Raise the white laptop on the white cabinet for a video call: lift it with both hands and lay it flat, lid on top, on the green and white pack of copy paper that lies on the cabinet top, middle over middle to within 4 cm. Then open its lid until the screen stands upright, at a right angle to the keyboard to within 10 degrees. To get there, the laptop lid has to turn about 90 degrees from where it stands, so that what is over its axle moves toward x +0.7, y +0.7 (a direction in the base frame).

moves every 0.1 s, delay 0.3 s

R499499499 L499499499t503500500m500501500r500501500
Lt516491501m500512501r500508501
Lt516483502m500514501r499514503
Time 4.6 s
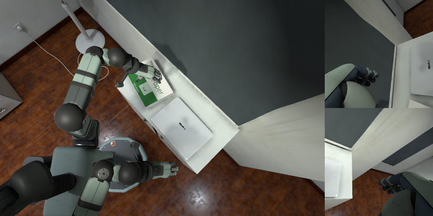C577 R494687238500600500600500497080t513490603i518589604m503590605r489590602e431642184 L479691328500600499400500503081t513510603i518411604m503411605r489410602e424637276

R498500498 Lt513470502m500514501r497514502
Lt508471500m500512499r497514501
L498499498t506474498r499514500
Lt506484497r500512500
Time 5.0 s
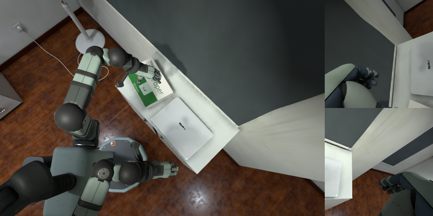C577 R494687238500600500600500497080t513490603i518589604m503590605r489590602e431643184 L479691328500600499400500503071t527500605i518411604m503422606r489420604e424637276

Lt506492498m500501500r501511500
Lt506497498r501510499
Lt506499498r501510499
Lt506499498r501510499
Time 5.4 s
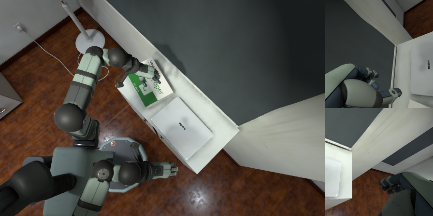C577 R494687238500600500600500497080t513490603i518589604m503590605r489590602e431642184 L479691327500600499400500503037t535471604i518411604m503431605r487436604e424637276

Lt506499498r501509499
Lt506500498r501508499
Lt506500498
Lt506499498r501502499
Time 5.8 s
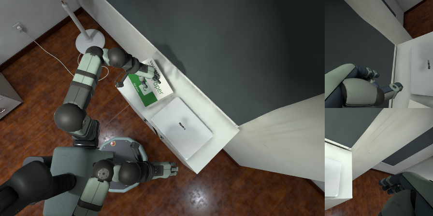C577 R494687238500600500600500497080t513490603i518589604m503590605r489590602e431642184 L479691327500600499400500503035t542469601i518411604m503431605r488448604e424637276

Lt506499497
L498498498t506499497
Lt506499497
L498499498t506499497
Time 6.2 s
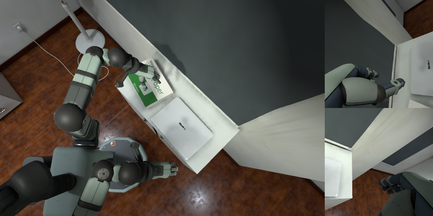C577 R494687238500600500600500497080t513490603i518589604m503590605r489590602e431642184 L479691327500600499400500503035t550468599i518411604m503431605r489454602e424637276

Lt506499497
R499499499 Lt506499496
R499500499 Lt506499496
R499504499e501505501 L499503499t506499496e501505501
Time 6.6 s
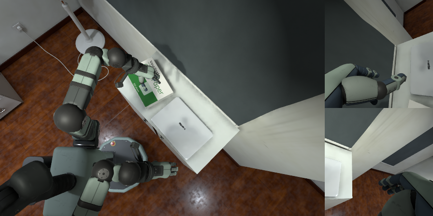C577 R494687238500600500600500497080t513490603i518589604m503590605r489590602e431642184 L478690327500600499400500503034t557467595i518411604m503431605r490454602e424637275

R498510499e501512501 L499510499t506498496e501512501
R498517499e500518501 L498517499t505498496e501518501
R499523499e501521500 L498522499t505498496e502521500
R499525499e503522499 L499525499t505498495e502521500
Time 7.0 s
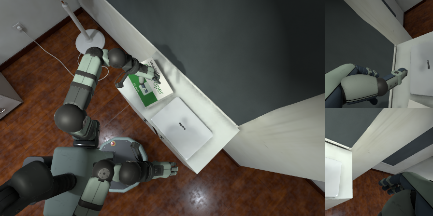C577 R494689238500600500600500497080t513490603i518589604m503590605r489590602e431643184 L478692327500600499400500503032t564466590i518411604m503431605r490454602e424637275

R499522498e502521499 L499522499t505498495e501520500
R499519498e500520500 L499519498t507497492e501520500
R498519499e500520501 L498519498t508496490e501520500
R498519499e501520501 L498519499t509495488e501520501
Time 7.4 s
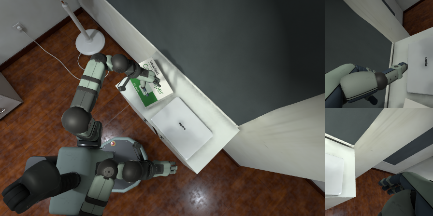C577 R494699238500600500600500497080t513490603i518589604m503590605r489590602e432652184 L478702327500600499400500503030t571463585i518411604m503431605r490454602e424646275

R499518499e500520501 L499517499t508494488e500520501
R499519499e500520501 L499519499t506495489e500520501
R498519499e501520501 L499519499t504495490e501520501
R498518498e501520501 L499518499t504496491e501520501
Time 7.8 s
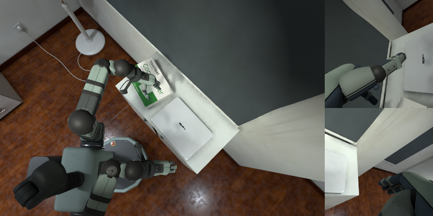C577 R494708238500600500600500497080t513490603i518589604m503590605r489590602e432661184 L478711327500600499400500503025t581458573i518411604m503431605r490454602e425655275

R499514498e499520502 L498514499t503496491e499520501
R499508499e498515503 L498507499t503496492e498515501
Lt502496493e499506501
Lt501497495
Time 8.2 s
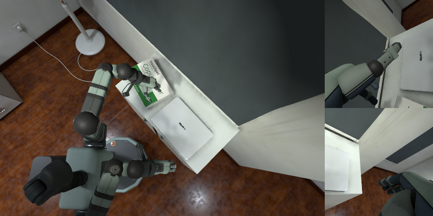C577 R494716238500600500600500497080t513490603i518589604m503590605r489590602e432669184 L478720327500600499400500503019t587452561i518411604m503431605r490454602e425664275

hold
hold
hold
R500506501503498497500t500503501i500497501m500497500r500497500 L508506497499501501500
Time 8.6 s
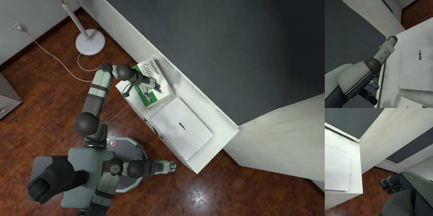C577 R494718238500600500600500497080t513490603i518589604m503590605r489590602e431673184 L478721327500600499400500503015t589448553i518411604m503431605r490454602e424667275

R501513504506497495500t500507501i500493501m500493500r500493500 L518512495498502502500
R502518506508496493500t500510501i500490501m500490500r500490500 L526517493497502502500
R502521508509494492500t500506500i500495500m500490500r500490500 L530521493497502503500
R502523510511493491500t500504500i500496500m500495500r500495500 L533523493496503504500
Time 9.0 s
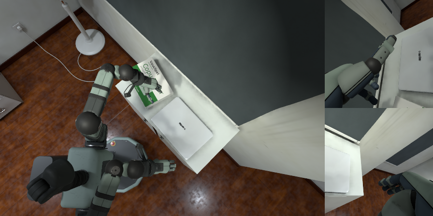C577 R494720239503600503600497499080t513491604i518588605m503588605r489588602e432673182 L481723327499600498400499504014t589448552i518411604m503431605r490454602e425668276

R502526510512493490500t500501500i500499500m500499500r500497500 L536525492495504504500
R502527511512493489500t500510501i500494501m500498500 L537526492496504503500
R502527511512493489500t500502500i500499500m500499500 L537526491496503503500
R502527511512493489500t500503500i500499500 L537526491496503503500
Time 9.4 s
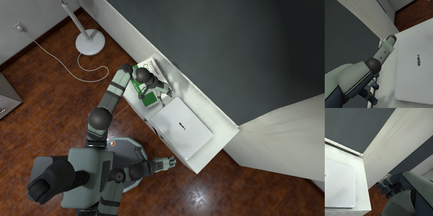C577 R496729243514597518599484507067t513499604i518579605m503578605r490578602e439675173 L495733324493599492401494509014t589448552i518411604m503431605r490454602e434671281

R502527511512493490500t500512500i500494500m500496500 L538526491496503503500
R503528511512493490500t500499500i500500499m500499500 L538526492495503504500
R503528511512493489500 L537526492495503504500
R503528511513492489500e529529499 L537526492496504503500
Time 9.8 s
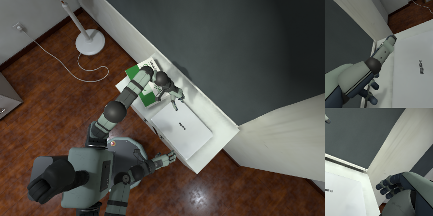C577 R498741249527589538593467512060t513504605i518577606m503577605r490577602e446679168 L512745320487598486402489515014t589448552i518411604m503431605r490454602e446679289

R503527511512493490500i500501500e530533496 L536525492496504503500
R502524509511494491500 L532523492496502503500
R501522508509494492500 L527520494497502502500
R501521507508495492500e514520508 L524519494497502502500
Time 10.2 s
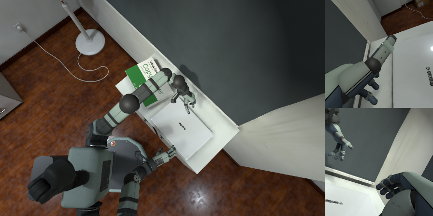C577 R500754255534575557586450515060t513503605i518576605m503576605r490577602e457689169 L529757317479596480404483522014t589448552i518411604m503431605r490454602e457693301

R502522508508496493500e508514525 L521521495497501501500
R503525507507497495500 L518524495497501501500
R504525506505497496500e498512546 L510526494498501501500
R503525506504498497500e503521536 L502527494
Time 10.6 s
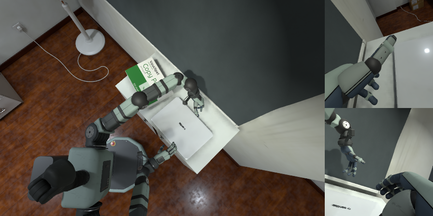C577 R502766260537561569577438514061t513503605i518576605m503576605r490577602e466701173 L543768314473593476406480526014t589448552i518411604m503431605r490454602e467720312

R502523504e508527520 L498523493
R502520502e509525509 L496519493500501500500
R500512500e506516503 L496512495
Re503507499
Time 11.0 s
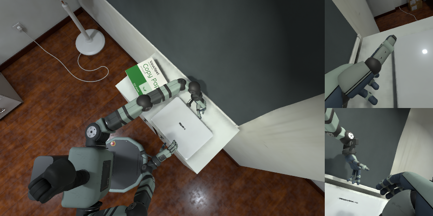C577 R504776263538557573574434513061t513503605i518576605m503576605r490577602e466706186 L546779313471592474406479527014t589448552i518411604m503431605r490454602e469728312

hold
L497498498
hold
hold
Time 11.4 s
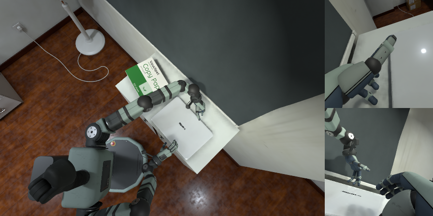C577 R504780263538556574574434512061t513503605i518576605m503576605r490577602e468713189 L546784312471592474407478528014t589448552i518411604m503431605r490454602e469730311

hold
hold
R499499498 L497498498
hold
L497499498
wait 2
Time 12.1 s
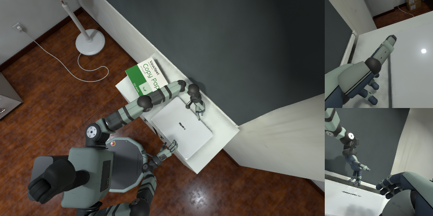C577 R504780263538556574574434512061t513503605i518576605m503576605r490577602e468712189 L545783312471592474406479528014t589448552i518411604m503431605r490454602e469729311

R499503499 L497505497
R500507500e504510500 L496512497
R500507501e506513497 L496513497
R500506500e505512496 L497511497e502508499
R500505499e504510497 L497509497e502508499
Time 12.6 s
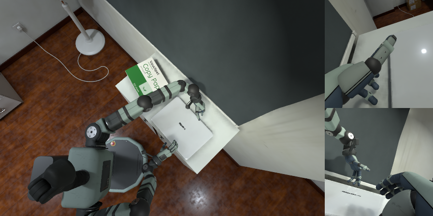C577 R504781263538556574574434512061t513503605i518576605m503576605r490577602e468713189 L545784311471592474406479528014t589448552i518411604m503431605r490454602e469729311

R500503499e504509496 L497507498e501507499
R499501499e503506497 L497502498e501504500
Re502505497 Le500503500
hold
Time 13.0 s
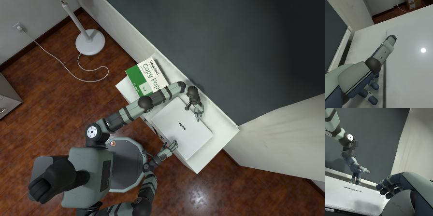C577 R505784264538556574574434512061t513503605i518576605m503576605r490577602e470717189 L545790311471592474406478528014t589448552i518411604m503431605r490454602e470731311

hold
L497503498
L497505498
L497505498m499498500
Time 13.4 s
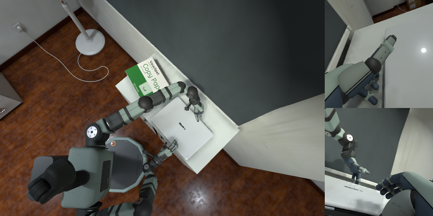C577 R505784264538556574574434512061t513503605i518576605m503576605r490577602e471719188 L545791311471592474406479528014t589448552i518411604m503431605r490454602e470732311

Lm499497501
Lm499496502
hold
R500500500 L496503498m499497502
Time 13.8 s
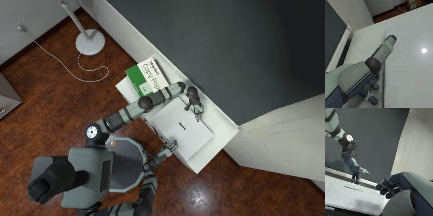C577 R505784264538556574574434512061t513503605i518576605m503576605r490577602e471719188 L545791311472593474406480528013t589448552i518411604m504433604r490454602e470732311

R503499503 L492501495m499496502
R508499507 L488499490
R511499508 L486500487500501501500m500496502
R511499508 L487501488m501496502
R510499508 L488501490m502497502
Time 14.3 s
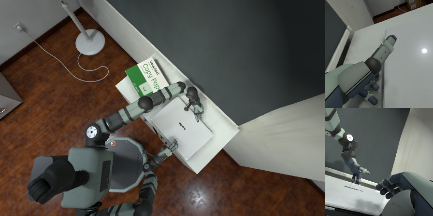C577 R506784265538556574574434512061t513503605i518576605m503576605r490577602e471719187 L544791310472593474406480528013t589448552i518411604m503432605r490454602e470730310

R510500509 L489502490m503499501r500502500
R508496508t500509501 L490499490i503504502m504503500r501507498
R506491507t501513501 L492496490i504508503m505508498r502510498
R505484506t502516501 L493491490i506511504
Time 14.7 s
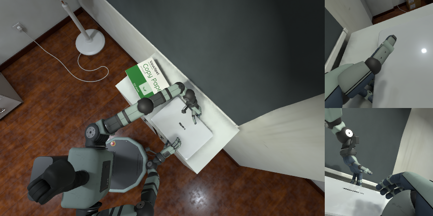C577 R510784268537557574575435513068t512495604i518576605m503576605r490577602e473722184 L540790307473593475406480527017t589448552i516408603m502427606r489450603e471721306

R504477504t504520502 L492486490i506511504m504508498
R504476503t506524502 L492485490i506510504r502510497
R504480502t507527501 L492487489i506511504m504507499
Rt508529501 L492492490t501501500i506512504r502510497
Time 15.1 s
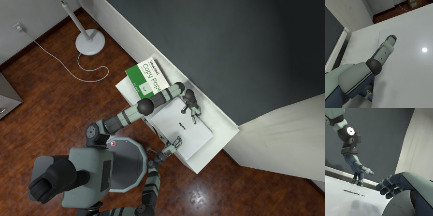C577 R511782269535559573576436516074t508489602i518576605m503576605r490577602e473720181 L540789307472593475406479525019t589448552i517408603m503425606r488448605e471718304

Rt509531500 Lt502502499i505513504
Rt509531499 Lt502503499i505514504m503508498r502510497
Rt509531498 Lt502503499m504508498r502510497
Rt508530498 Lt502503499
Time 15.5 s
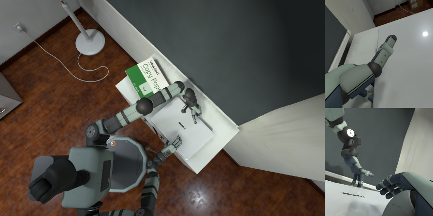C577 R510777269535559573575436516073t509490603i518576605m503576605r490577602e472717178 L540785307473593474405479525019t590448552i518409603m504425606r488447605e470716304

Rt507529497 Li505513504r502510497
Rt506529497 L492496488t501501499r502510498
R508491504 L492495488i504513504m504508498
R508484505t505529497 L491487488501505502500
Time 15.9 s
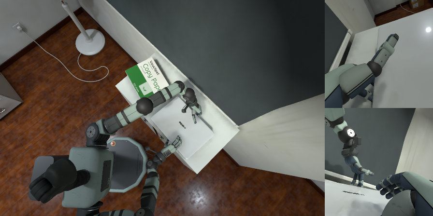C577 R510777269534559573576437516068t512495604i518576605m503576605r490577602e472716178 L540785308473593474405479524022t592451551i518408603m504424605r487446606e470716304

R507476506t505530497 L489478489503504504500
R506469507 L487469490503504505500t500499500m504509499r503511497
R503465510504502497500t504531497 L483466494504504505500i505513504r503512497
R498469517504499497500t504532497 L474472503504501505500r503512497
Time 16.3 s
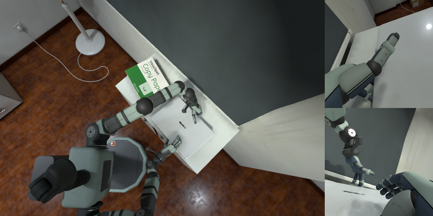C577 R510775270534560573576437517068t513496604i518576605m503576605r490577602e472715177 L540783308471593477406477523025t593452550i518407603m504422605r486444607e469713303

R491478523504496496500t505533497 L464483513503498506500r503512498
R487485528504494496500 L457491520501497505500i506511504r503512498e490481496
R485489532505493497500t505534496 L454495523499496502500i506509504r503512498e490482497
R484491532505493497500 L453497524498495501500r503512498
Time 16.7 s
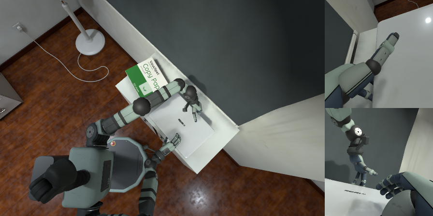C577 R507766273531560574575437519068t513496604i518576605m503576605r490577602e471712174 L536772311467593482406470518026t593451550i518406602m504420605r485442608e467706301

R483491532505493497500t505535496 L452497523498495502500i506510504r503512498
R484491532505493497500t505536496 L453498522498495502500
R484491534505493497500 L453498522498495501500r503511498
R483491534504492498500t505537496e501518521 L453498522497495501500r503511499
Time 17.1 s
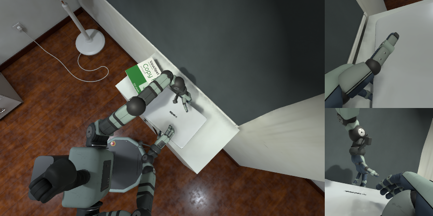C577 R496764284520560578572437530068t512496604i518576605m503576605r490577602e470711180 L520770326468592479405467503027t593451550i518404601m504418605r484440609e462697300

R482491535505492498500t505538496e503523518 L453498522497495501500
R483492535505493498500e503527519 L454498521497495501500r503511499
R484492534505493498500t505539495e503530518 L456498519497495501500
R485492533505493498500e502532518 L458499517497496501500r503511499
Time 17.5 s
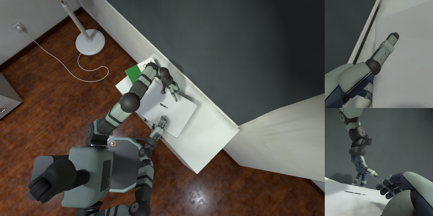C577 R486764296508560580566437541068t512495604i518576605m503576605r490577602e469713187 L502770341471592474406467488028t593451550i518403601m504418605r484439609e456692303

R485492532505494498500e500532519 L461499514497496501500
R486492530505495499500e497527521 L465499511497497501500r503510499
R488492528506496499500e494521523 L467498509497498500500
R489492526506497499500e493521523 L471498506497499500500
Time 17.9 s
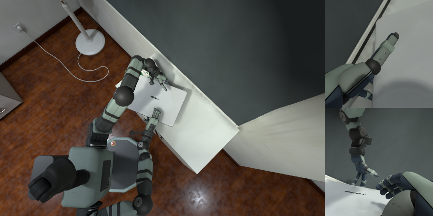C577 R476764308495560580559437550068t512495604i518576605m503576605r490577602e471723192 L485770355475592470409467474028t593451550i518403601m504418605r484439609e449691310

R489494524505497499500e495530518 L474500503497500500500
R493498520505498499500e497542514 L480505499497501500500
R497503515e495543511 L486509494497502500500
R499506511505502500500e494536511 L492511490
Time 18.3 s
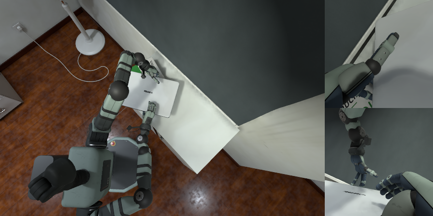C577 R469764317487559579553437556068t512495604i518576605m503576605r490577602e470730197 L472770365478592467413467464028t593451550i517403601m504418605r484439610e443691316

R500506509e493526511 L495511487
R500506508e493521511 L496510486
R500505509e492519511 L497510488
R500504510505502499500e492520511 L500510501
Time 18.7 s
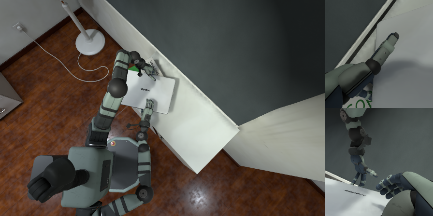C577 R466767321483560579551437559068t511496604i518576605m503576605r490577602e470744198 L467773369479592467415467460028t593451550i517403601m504418605r484440610e442692319

R501501512e491520511 L502509515r502509499
R502500514t504536495e491521510 L502507521i505508503r502507499
R500499512t504531496e491522508 L502503519i504506502m502506499
R497497503t505524497e495516502 L501500512i505505501m502503499r501502500
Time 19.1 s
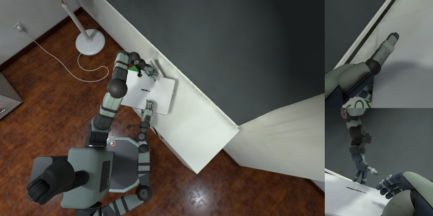C577 R466771320483559579550436558065t513499604i518576605m503576605r490577602e469750198 L468775370480593468414468461025t593451550i519406602m506422604r485444609e442695321

R496494495t505518498 L500497507i504504501m502501499r500502500
R495493484t504510499 L499488505i502504501m501503499r500503499
R493493474t502501500 L499477503
R491493464t498482502 L498468493t499500501
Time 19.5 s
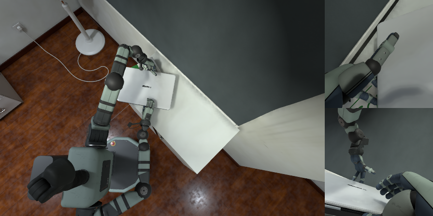C577 R467772323485557580551435556046t513518604i518576605m503576605r490577602e467757199 L469776379479591465413466464017t593451550i523413605m509431603r487451608e435701330

R490492459t497477502e511500465 L495463481t499499501
R491492463t497479501 L493466471t498498501i501497499
R493494471 L493474467t498497501
R496497484 L495486478t498498501
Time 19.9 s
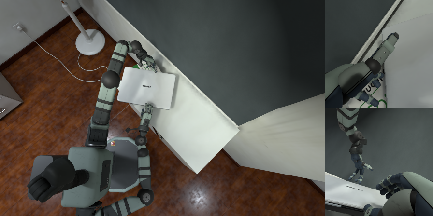C577 R465770313485556581551434555040t516523603i518576605m503576605r490577602e471757189 L469768380479591465413466465012t592451550i525420607m510433602r487454607e431699331

R498499495 L497496493500500500500
Lt499499500
hold
L499498498
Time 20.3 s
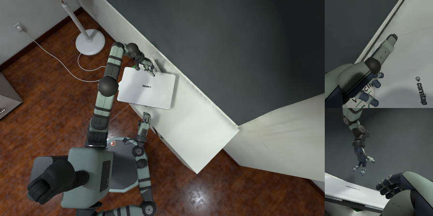C577 R462768300485556582551434554060t513503605i518576605m503576605r490577602e474756178 L467757368479591465413466465009t590448551i525420607m510434602r487454607e433688320

hold
hold
R499498498 L500498498
hold
